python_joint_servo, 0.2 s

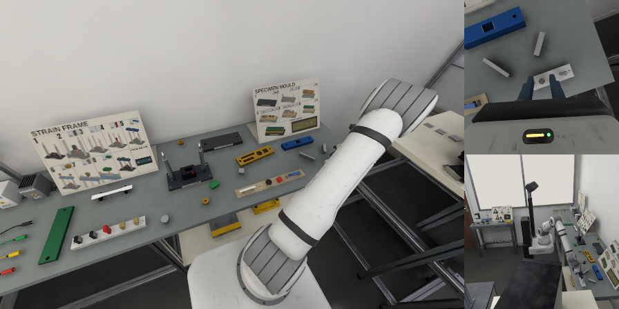R joints 67 46 93 43 32 92, 383 -561 67, 43 -10 -90, -25 -97 -1, 32. Torso joints 554. Base. Camera -2 124 734, 63 -22 -75, -33 -94 0
arm.servo_j([1.172, 0.807, 1.628, 0.755, 0.551, 1.605])
arm.gripper.move(0.032)
torso.move(0.554)
base.move(0.000, 0.000, 0.000)

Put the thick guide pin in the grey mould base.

arm.servo_j([1.172, 0.821, 1.628, 0.772, 0.540, 1.584])
base.move(0.000, 0.000, -0.001)
